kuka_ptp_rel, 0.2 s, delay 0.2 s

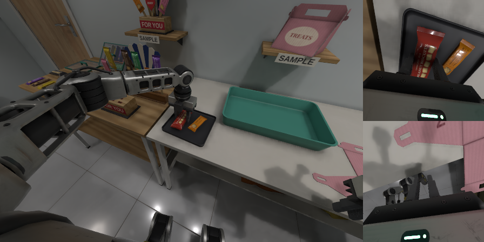R joints -38 65 35 132 -109 99 -135, 260 -393 37, 0 0 -100, -34 -94 0, 21. L joints 80 19 -90 69 82 -84 36, 532 95 19, 0 0 -100, -25 -97 0, 46. Torso joints 336. Base. Head 11 46. Camera 119 16 430, 68 14 -72, 20 -98 0

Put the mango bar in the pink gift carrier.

R: PTP_REL {A1 1.23, A2 -5.96, A3 1.49, A4 3.22, A5 -0.57, A6 -4.77, A7 2.24}
L: PTP_REL {A1 1.12, A2 1.46, A3 0.73, A4 2.49, A5 0.57, A6 -1.53, A7 0.85}
L: GRIP(40.8)
